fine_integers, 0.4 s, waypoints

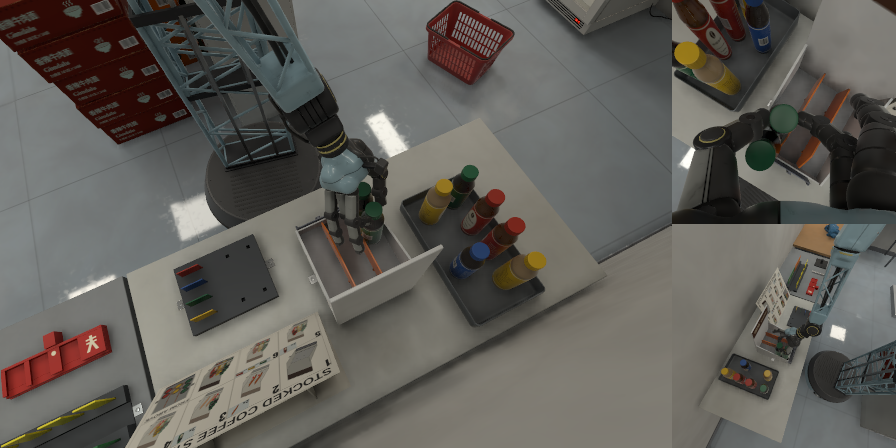R 620 307 216, 42 33 -85, 65 -76 3, 31, tips 0 -29 175, 30 94 176, 0 26 177, -30 94 176. Base. Camera 913 184 902, -38 5 -93, 24 97 -4
61970,30720,21575,-26840,-10107,-7920,3103,0,-2864,17493,3034,9440,17612,0,2569,17695,-3034,9412,17593,0,0,0

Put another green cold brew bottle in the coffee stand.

61875,30769,21347,-26861,-10104,-7870,3287,0,-2966,17491,3034,9498,17585,0,2740,17710,-3034,9417,17588,5,1,0
